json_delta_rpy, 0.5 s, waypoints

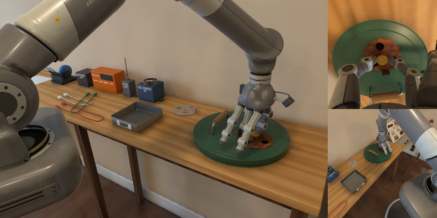R 702 -3 932, 0 0 -100, -99 -15 0, 26, tips 0 -26 176, 30 119 162, 0 23 178, -30 120 161. Camera 146 -482 1379, 39 81 -44, 88 -47 -8

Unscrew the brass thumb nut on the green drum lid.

{"arm": {"position": {"x": 0.8, "y": -0.3, "z": 1.0}, "rotation": {"roll": 0.1, "pitch": -0.2, "yaw": 67.6}, "grip": 0.07, "thumb": {"thumb_x": 0.0, "thumb_y": 13.0, "thumb_z": -4.0}, "index": {"index_x": 0.0, "index_y": -14.9, "index_z": 10.2}, "middle": {"middle_x": 0.0, "middle_y": -19.0, "middle_z": -6.0}, "ring": {"ring_x": 0.0, "ring_y": -15.3, "ring_z": 10.4}}}
